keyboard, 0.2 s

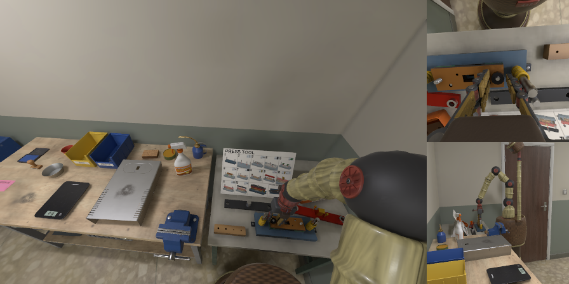R 309 818 304, 0 100 0, -99 0 11, 37. Base. Camera 1752, 0 68 73, 100 0 0

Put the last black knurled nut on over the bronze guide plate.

> r22 s1
